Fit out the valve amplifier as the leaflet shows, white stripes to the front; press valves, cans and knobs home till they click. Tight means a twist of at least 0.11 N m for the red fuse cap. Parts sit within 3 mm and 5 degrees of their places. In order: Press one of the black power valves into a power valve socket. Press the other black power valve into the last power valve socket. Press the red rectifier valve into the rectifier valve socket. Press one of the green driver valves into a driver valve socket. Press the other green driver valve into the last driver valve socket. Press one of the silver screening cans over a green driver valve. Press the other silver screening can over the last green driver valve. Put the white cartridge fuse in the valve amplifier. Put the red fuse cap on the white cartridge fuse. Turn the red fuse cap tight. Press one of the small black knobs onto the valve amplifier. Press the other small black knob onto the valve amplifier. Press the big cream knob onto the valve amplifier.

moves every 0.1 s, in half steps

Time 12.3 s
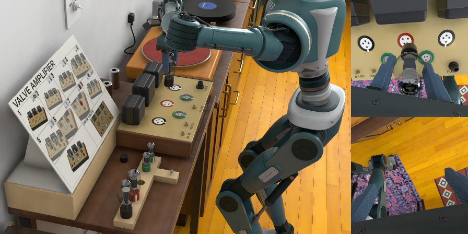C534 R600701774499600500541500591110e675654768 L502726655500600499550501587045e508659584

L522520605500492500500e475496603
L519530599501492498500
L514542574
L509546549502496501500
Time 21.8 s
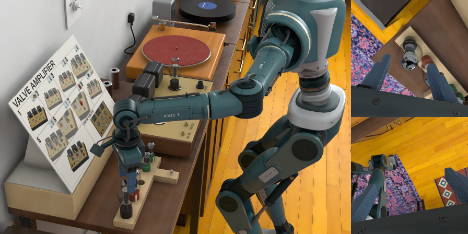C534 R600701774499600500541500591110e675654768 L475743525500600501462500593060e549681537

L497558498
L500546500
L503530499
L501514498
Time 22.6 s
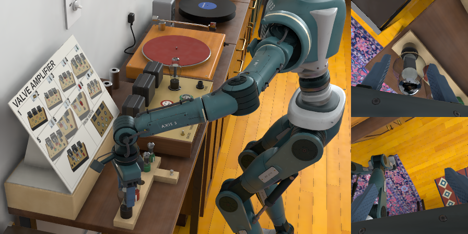C534 R600701774499600500541500591110e675654768 L475755524500600500462500592060e546681538

L500500500500500500460
L500500500500500500460
L500500500500500500490
L500500500500500500490
L500500500500500500490
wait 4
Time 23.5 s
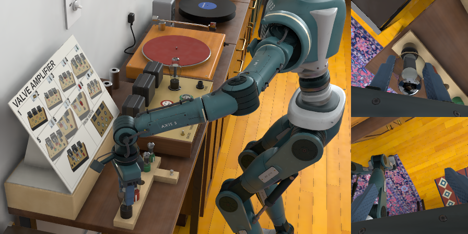C534 R600701774499600500541500591110e675654768 L475755524500600500462500592046e546681538

L500482500
L500462500
L499438502500502500500
L501422503500504500500
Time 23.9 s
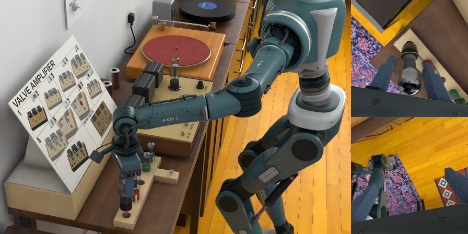C534 R600701774499600500541500591110e675654768 L475748524500600500462500593046e548681537

L500406507500506500500
L503398514499506497500
L505400529499508497500
L508412550500510500500
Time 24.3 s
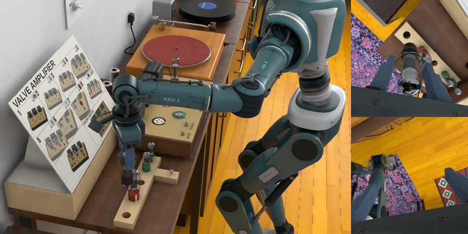C534 R600701774499600500541500591110e675654768 L475725529500600500468500595046e549681537

L513442575500514500500
L518472596500516500500
L521492607501518498500
L521500610501518498500
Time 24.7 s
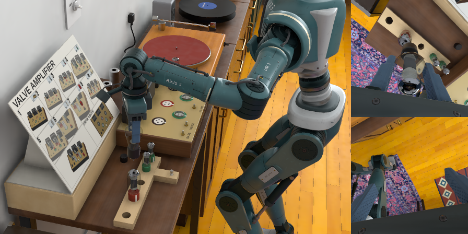C534 R600701774499600500541500591110e675654768 L479719549500600499479501598046e552681536

L521506610503518499500
L521508610503518499500
L521508610503518499500
L520508611501518498500
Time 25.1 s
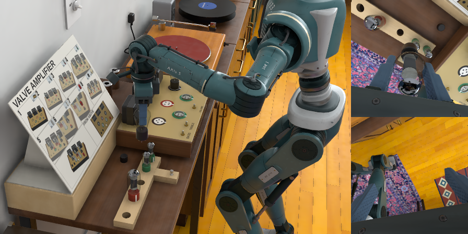C534 R600701774499600500541500591110e675654768 L484721571500600499492500600046e550680536

L520510611501518498500
L520510611501518498500
L521512610503518499500
L522512608503518499500e455478528
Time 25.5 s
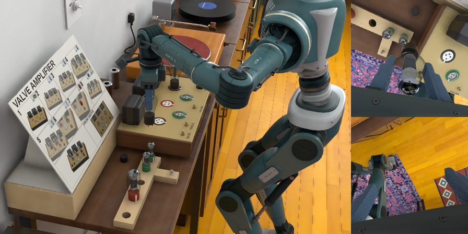C534 R600701774499600500541500591110e675654768 L488723594500600500505500600046e542677540

L521514607502518501500e452472533
L521518607500518500500
L520530604501518498500
L518542596501516498500
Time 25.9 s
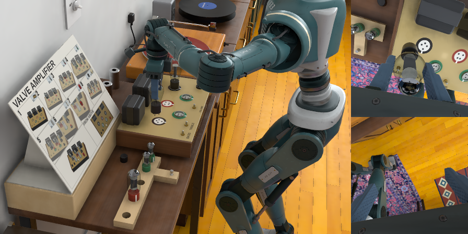C534 R600701774499600500541500591110e675654768 L493728616501600499518501598046e530671549

L514550569503512499500
L510550543502508501500
L504540519
L501526506
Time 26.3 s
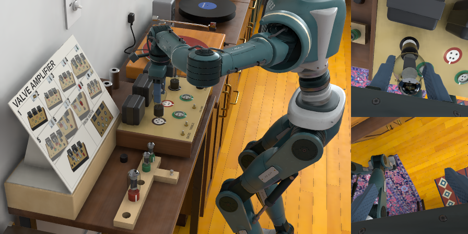C534 R600701774499600500541500591110e675654768 L494737624500600500523500597046e523672556

hold
hold
L498500499
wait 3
L502502501
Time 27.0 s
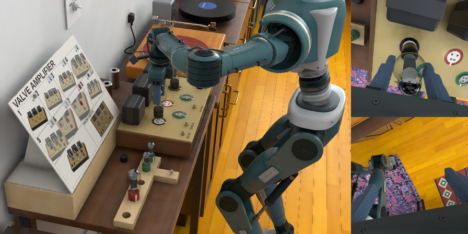C534 R600701774499600500541500591110e675654768 L494738624500600500522500597046e523672555

L503506499
L503508499
L501508498
L500508500
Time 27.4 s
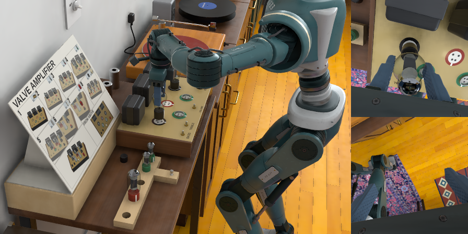C534 R600701774499600500541500591110e675654768 L495739624500600500522500597046e523673555

L500510500
L500510500
L500510500e498496503
L500512500
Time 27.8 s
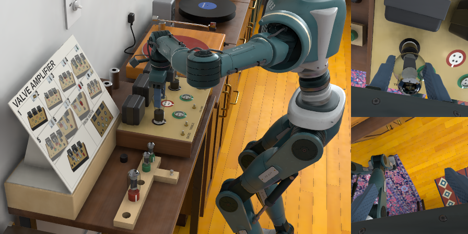C534 R601701774499600500541500591110e675654768 L495741624500600500522500597046e523673556

L500514500
L500516500
L500518500
L500520500
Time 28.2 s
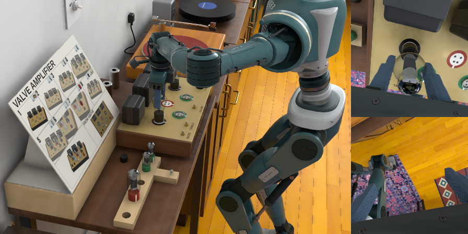C534 R601701774499600500541500591110e675654768 L494742624500600499522501597046e522672556

L501524498
L501522498
L501514498
L501508498
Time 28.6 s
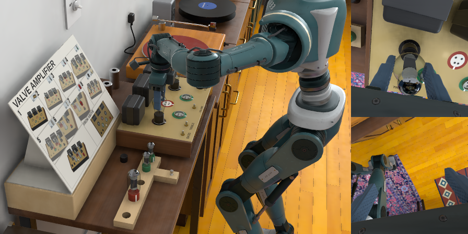C534 R601701774499600500541500591110e675654768 L494743624499600500523500597046e522673556

L501504498
L500500500
L500498500
L500496500
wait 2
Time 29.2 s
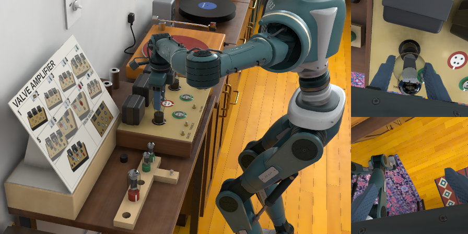C534 R600701774499600500541500591110e675654768 L494743624500600500523500597046e523673556

L500498500500500500510
L500498500500500500514
hold
hold
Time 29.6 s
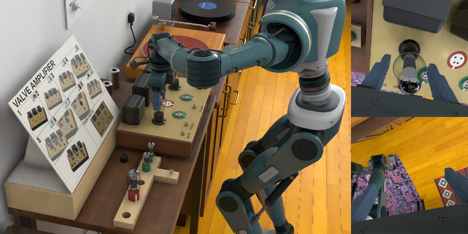C534 R600701774499600500541500591110e675654768 L494743624500600500523500597060e523673556

hold
hold
L501478498
L500452500
L500434500
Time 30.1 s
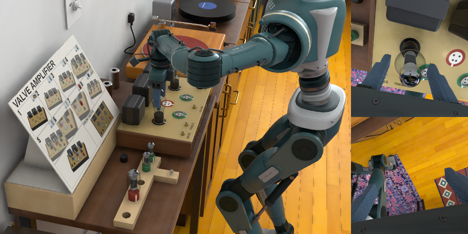C534 R600701774499600500541500591110e675654768 L494740624500600500523500597060e523672555

L499428497501500498491
L495428471501508498500
L491436441498516499500
L488464413498522499500
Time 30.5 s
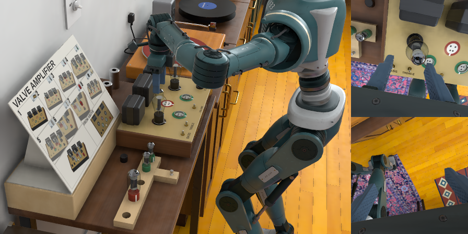C534 R600701774499600500541500591110e675654768 L494723618500600500528500596051e528670551

L487490400500524500500
L484508394500526500500
L484516394500526500500
L485520392497526501500
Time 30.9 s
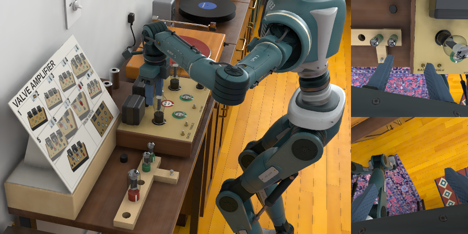C534 R600701774499600500541500591110e675654768 L490723596501600501545499589051e541676541

L485520392497528501500
L485522395498528499500
Re500500500 L485524395500526500500e543526482
L485524395499526502500
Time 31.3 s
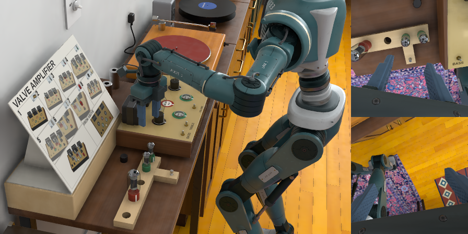C534 R600701774499600500541500591110e675654768 L487728574501600500561499579051e552681536

L484524396499526502500
L485528395498526499500
L484532396498526499500
L484540404499526502500
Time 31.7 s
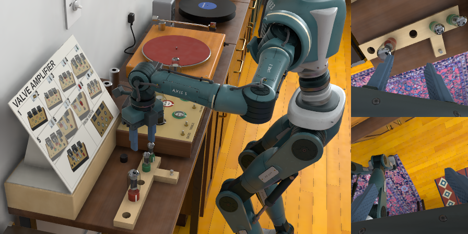C534 R600701774499600500541500591110e675654768 L484734552501600500575499566051e557683534

L487546415499524502500
L491542437497518501500
L493534460497510501500e496506502
L496518481499506502500
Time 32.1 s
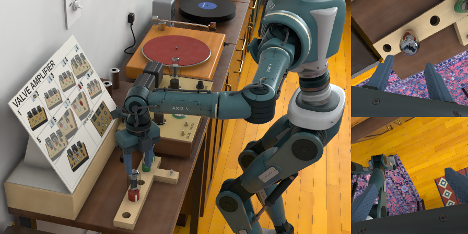C534 R600701774499600500541500591110e675654768 L482742539501600500583499556051e557684534

hold
L500500500500500500500
hold
hold
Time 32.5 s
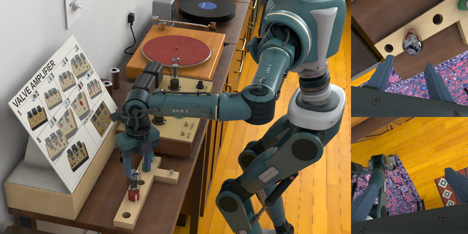C534 R600701774499600500541500591110e675654768 L482743537500600500584500555051e557684534

L490508515
L481520528500498500500
L482546527
L492566516
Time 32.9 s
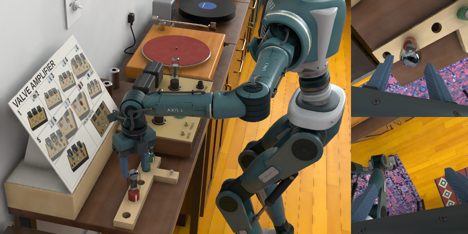C534 R600701774499600500541500591110e675654768 L479748541501600500583500556051e553683535

L498562506
L499544502
L500522500
hold
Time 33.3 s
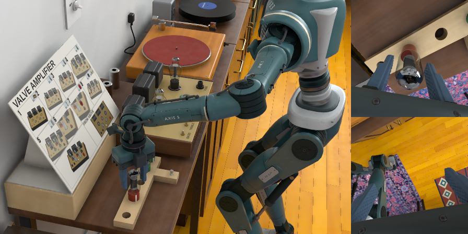C534 R600701774499600500541500591110e675654768 L479758542501600500583499556051e550682536

hold
L500498500502500501460
L500498500502500501460
L500500500500500500460
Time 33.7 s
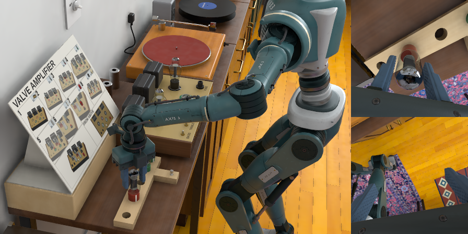C534 R600701774499600500541500591110e675654768 L479758542500600501583500556040e551682536

L500500500500500500461
hold
hold
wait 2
L500484500
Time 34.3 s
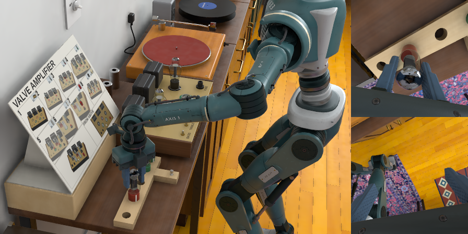C534 R600701774499600500541500591110e675654768 L479758542500600501583500556036e551682536

L502464501
L515444510500496500500
L533432519500490500500
L550424530500488500500e555526486
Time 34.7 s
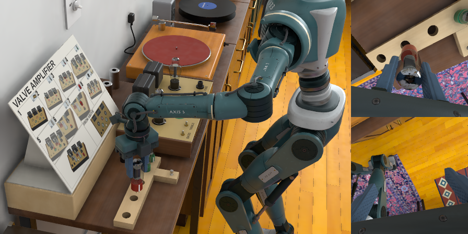C534 R600701774499600500541500591110e675654768 L482747544500600500581500558036e556683534

L560424540498484499500
L560432558498482499500
L554444574501482498500
L546454590501480498500
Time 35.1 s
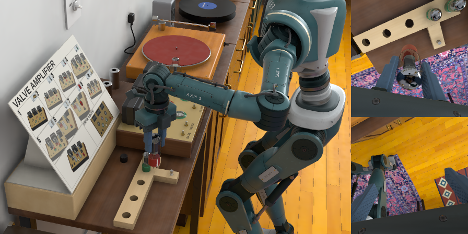C534 R600701774499600500541500591110e675654768 L494733555499600500574501568036e566687532

L539462597501480498500
L535468604501480498500e476494504
L531470606501478498500e461492508
L527472609501478498500
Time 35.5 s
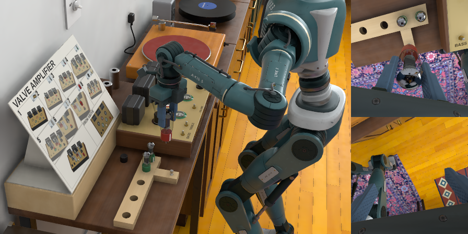C534 R600701774499600500541500591110e675654768 L501726573499600499564501577036e562686533

L524476609503478499500
L523480611503478499500
L523480611501478498500
L519482613501480498500
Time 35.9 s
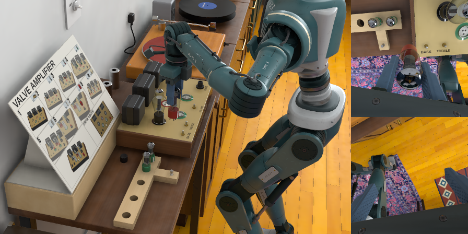C534 R600701774499600500541500591110e675654768 L506721598499600499549501587036e548679537

L517486612503480499500
L516488614504478498500
L514490614501478498500e411444573
L506496614501478498500
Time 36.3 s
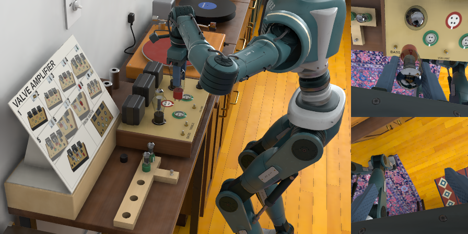C534 R600701774499600500541500591110e675654768 L510718621500600499536501593036e530670549

L500504613501478498500
L485522607503478499500
L470538597503480499500
L462562580501482498500
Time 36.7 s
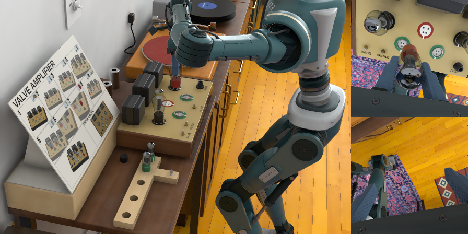C534 R600701774499600500541500591110e675654768 L507722643500600499521501598036e515663568

L461578563500484500500
L472580539502488501500e474522547
L484570521502492501500e484522528
L493550507e492516512
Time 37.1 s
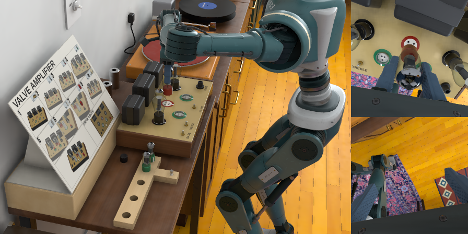C534 R600701774499600500541500591110e675654768 L501735652500600499513501599036e509667579

L498530503
L500512500
L500504500
hold
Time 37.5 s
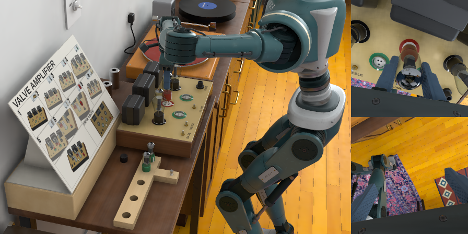C534 R600701774499600500541500591110e675654768 L501741652500600500511500599036e508669579

hold
hold
L502504501
L502508501500498500500
L502510501
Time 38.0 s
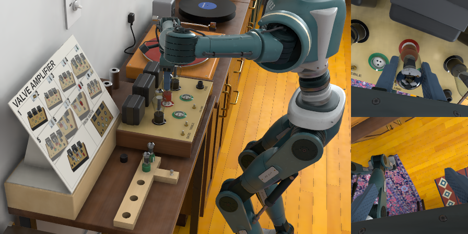C534 R600701774499600500541500591110e675654768 L501742652500600500511500599036e508669580

L500510500
L500510500
L500510500
L500510500
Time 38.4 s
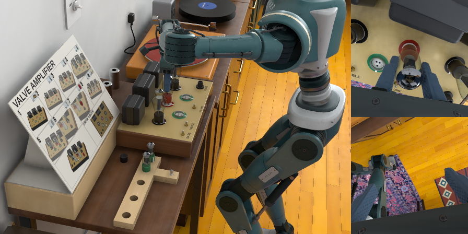C534 R601701774499600500541500591110e675654768 L501743652500600500511500599036e508670580

L500512500
L500514500
L500516500
L500518500
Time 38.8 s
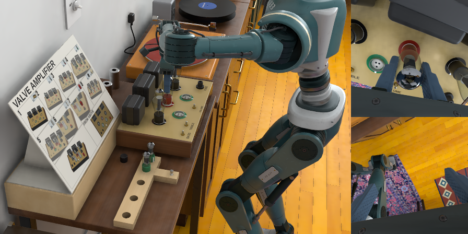C534 R601701774499600500541500591110e675654768 L501744652500600499510501599036e508670580

L500520500
L500524500
L500526500
L500520500
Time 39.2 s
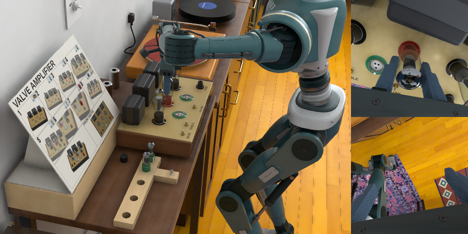C534 R601701774499600500541500591110e675654768 L501746652500600499510501599036e508671581

L500512500
L500508500
L500504500
L500502500
L500498500
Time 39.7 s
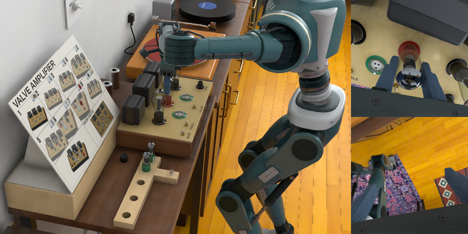C534 R600701774499600500541500591110e675654768 L501746652500600500510500599036e508671580

hold
hold
L500498500500500500515
hold
hold
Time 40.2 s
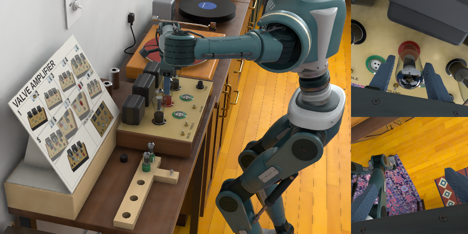C534 R600701774499600500541500591110e675654768 L501745652500600500510500599051e508671580

hold
L500500500
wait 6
L501482498
L501462498
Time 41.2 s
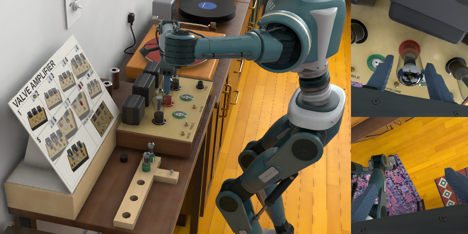C534 R600701774499600500541500591110e675654768 L501744652500600500510500599051e508671580

L500448500e506472494
L499442497500502500488
L505436474500512500500
L511436447500522500500
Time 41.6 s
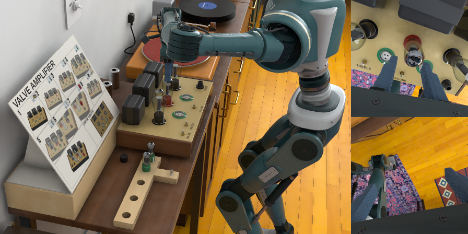C534 R600702774499600500541500591110e675654768 L502730649500600500516500599039e510665576

L514444423500530500500
L514456413500534500500
L510472411500534500500
L505488408498534499500
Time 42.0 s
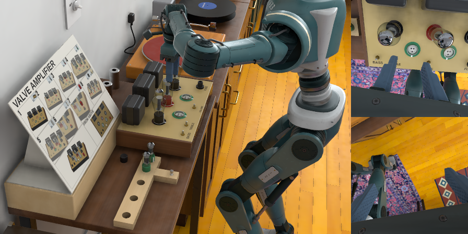C534 R600701774499600500541500591110e675654768 L504722631500600501539500592039e521666559

L498502408498534499500
L493514409498534499500
L488526409500534500500
L484536411500536500500
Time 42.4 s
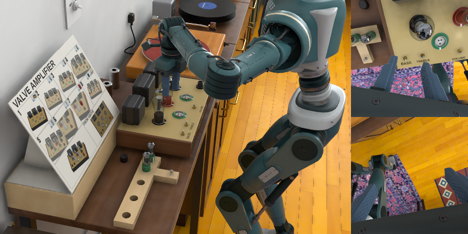C534 R600701774499600500541500591110e675654768 L502726612500600501560499580039e534674545

L479546415498534499500
L474556419497532501500
L471564424499532502500
L470568430500530500500
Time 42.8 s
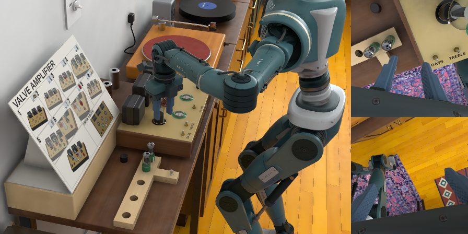C534 R600701774499600500541500591110e675654768 L497738595500600501578499563039e546679538

L470570437500528500500
L471568443499526502500
L478552457499520502500
L485534471499514502500
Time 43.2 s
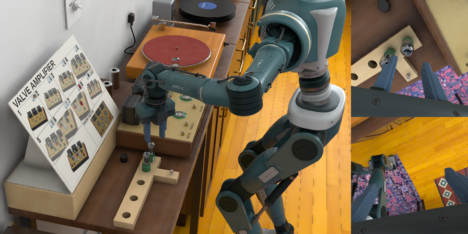C534 R600701774499600500541500591110e675654768 L492751584500600500587499549039e548680537

L492516487
L498506496500502500500
L500500500
hold
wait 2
